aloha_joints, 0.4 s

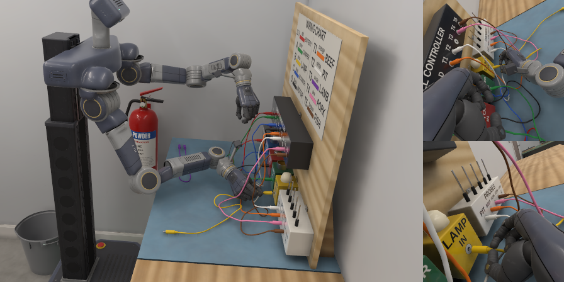R joints 14 35 -55 68 133 84 -27, 656 -228 43, 88 -17 -45, -9 -98 18, 0, tips 17 37 107, 19 52 109, 7 45 63, -10 43 56, -22 42 51. L joints 14 87 -60 64 86 -83 -22, 571 -8 230, -2 4 -100, -36 93 4, 10, tips 17 -29 106, 18 -64 108, 6 -44 74, -10 -40 66, -21 -39 60. Torso joints 559. Base. Camera 458 -1432 786, 0 91 -41, 100 3 7
[0.247, 1.515, -1.053, 1.110, 1.507, -1.441, -0.381, 0.10, 0.017, -0.029, 0.106, 0.018, -0.064, 0.108, 0.006, -0.044, 0.074, -0.010, -0.040, 0.066, -0.021, -0.039, 0.060, 0.240, 0.617, -0.952, 1.182, 2.318, 1.460, -0.467, 0.00, 0.017, 0.037, 0.107, 0.019, 0.052, 0.109, 0.007, 0.045, 0.063, -0.010, 0.043, 0.056, -0.022, 0.042, 0.051, 0.559, 0.000, 0.000, 0.000]

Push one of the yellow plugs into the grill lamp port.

[0.247, 1.515, -1.054, 1.109, 1.507, -1.440, -0.382, 0.10, 0.018, -0.029, 0.106, 0.018, -0.064, 0.108, 0.006, -0.044, 0.073, -0.010, -0.040, 0.066, -0.021, -0.040, 0.060, 0.233, 0.630, -0.944, 1.166, 2.326, 1.452, -0.468, 0.00, 0.020, 0.055, 0.095, 0.023, 0.035, 0.095, 0.007, 0.044, 0.063, -0.010, 0.043, 0.056, -0.021, 0.041, 0.051, 0.559, 0.000, 0.000, 0.000]
